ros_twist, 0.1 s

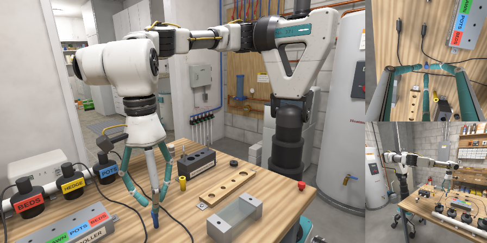R 661 -47 68, 0 0 -100, -42 -91 0, 24, tips 0 -19 199, 16 9 199, -16 9 199. Base. Camera 858 274 365, -65 -70 -30, -71 70 -7

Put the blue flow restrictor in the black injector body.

twist: {linear: {x: -0.002, y: -0.004, z: -0.018}, angular: {x: 0.00, y: 0.00, z: 0.00}}
gripper: {position: 0.014}
thumb: {thumb_x: 0.000, thumb_y: 0.038, thumb_z: -0.006}
index: {index_x: -0.051, index_y: -0.026, index_z: -0.017}
middle: {middle_x: 0.051, middle_y: -0.026, middle_z: -0.016}
cmd_vel: {linear: {x: 0.000, y: 0.000}, angular: {z: 0.00}}
